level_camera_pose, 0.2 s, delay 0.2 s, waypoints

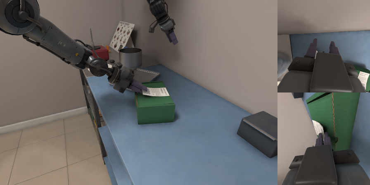R 14 325 613, 84 54 7, -54 84 -4, 8. L 202 192 977, 50 85 14, 21 4 -98, 44. Base. Camera 425, -1 48 88, 100 2 0
R503581403584554507446584496008 L550548494550585514521504402044 B500500500

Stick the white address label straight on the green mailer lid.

R505580403584554507446584495009 L550548494550585513520503402044
